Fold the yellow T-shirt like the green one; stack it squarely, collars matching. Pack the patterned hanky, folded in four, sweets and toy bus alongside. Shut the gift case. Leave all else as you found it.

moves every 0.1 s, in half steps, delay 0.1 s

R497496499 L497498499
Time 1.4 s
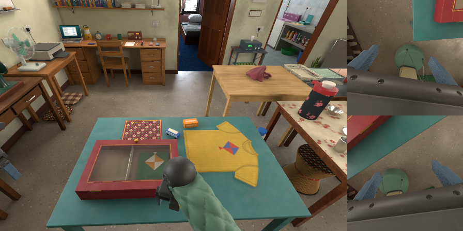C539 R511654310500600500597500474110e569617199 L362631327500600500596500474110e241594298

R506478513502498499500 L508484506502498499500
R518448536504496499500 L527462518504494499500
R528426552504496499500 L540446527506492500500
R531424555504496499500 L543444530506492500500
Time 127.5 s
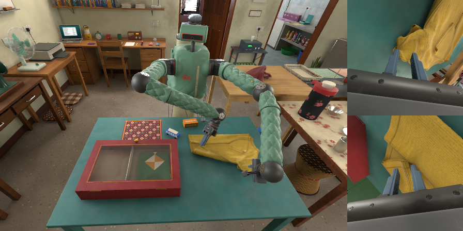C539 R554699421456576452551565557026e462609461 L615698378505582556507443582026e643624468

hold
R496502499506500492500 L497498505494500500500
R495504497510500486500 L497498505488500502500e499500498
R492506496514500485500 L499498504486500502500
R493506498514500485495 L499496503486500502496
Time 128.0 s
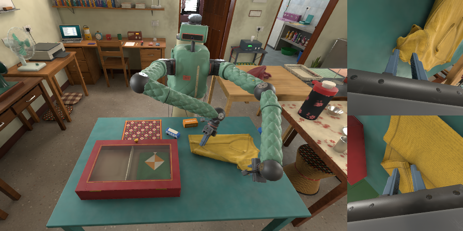C539 R554699420460580455554560559026e458610462 L615698378505585553508447584026e646622469

R496506501 L498498501492500501500
R499504503503500495497 L498498501496500499490
L498500501500500500497
R499502504500500500500 L500498500
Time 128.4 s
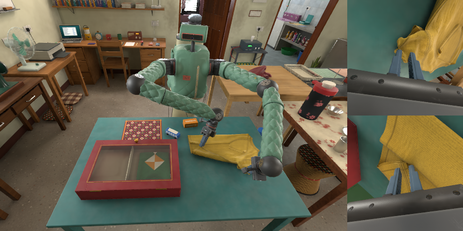C539 R553700420466585461558552563017e454613462 L615699378504588547508452588016e649619471

hold
R501502504500500500495 L500498500500500500492
R502504506
L498498501
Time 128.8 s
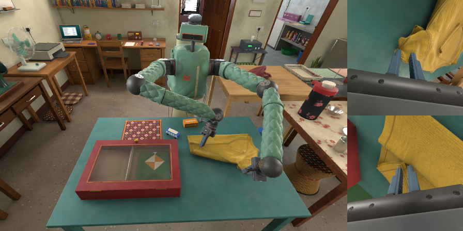C539 R553700420465585461557552563012e454613462 L615699377504588548508452587019e649620471

L497498499499500498497
R502502506500500500497
R502504506 L498498501
L498498501500500500497
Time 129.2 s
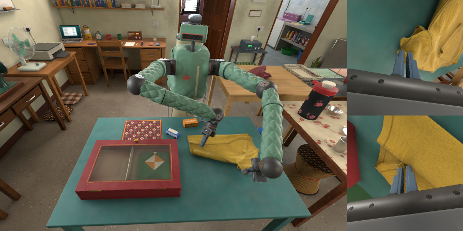C539 R554701421465585461557552563005e455613462 L615699377504588548508452587006e648621470

R499502504 L498498501
R502502506500500500495 L498500501
L498498501
R501500504 L498498501
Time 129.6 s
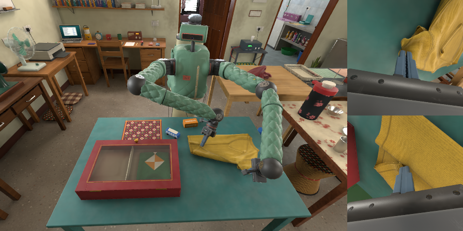C539 R554701421465585461557553563000e455613462 L615700376504588548508452587002e647621470

L500496500
hold
L499496503
hold
